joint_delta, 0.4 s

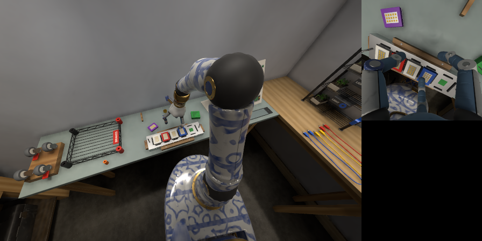R joints -11 15 -1 121 18 45 83, 424 118 84, -1 21 -98, 7 -97 -21, 76, tips 0 -46 146, 40 23 147, -40 23 147. Torso joints 518. Base. Camera 12 140 672, 57 -9 -81, -15 -99 0

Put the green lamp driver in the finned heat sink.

R616577485416498523418499t500500500i500500500m501500500 B500500500
